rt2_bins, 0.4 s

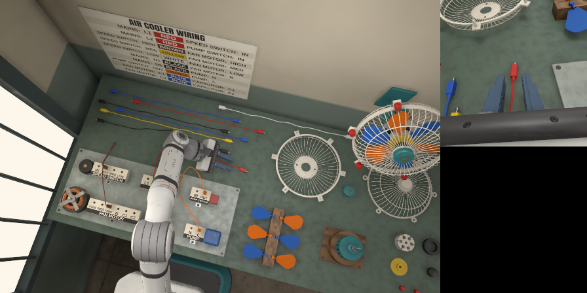R 628 -89 52, 0 -84 -55, -100 2 -4, 22. Base. Camera 359 -116 1255, 26 6 -96, 24 -97 0

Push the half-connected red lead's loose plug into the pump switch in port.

0 128 127 123 126 131 129 204 128 128 128
